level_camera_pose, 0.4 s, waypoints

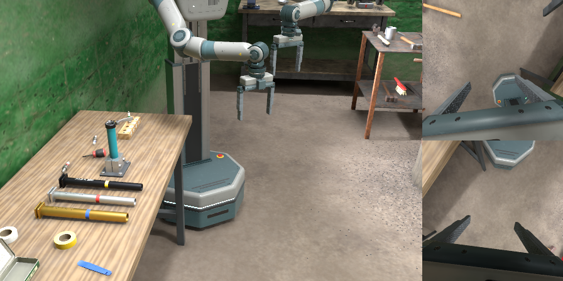R 179 700 1627, 0 100 0, 89 0 45, 128. L 345 609 1926, 0 100 0, -89 0 -45, 128. Base. Camera 849, 0 45 89, 100 0 0
R545675657500600500589500545128 L586652731500600500411500455128 B500500500

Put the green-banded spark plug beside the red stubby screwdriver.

L587652732
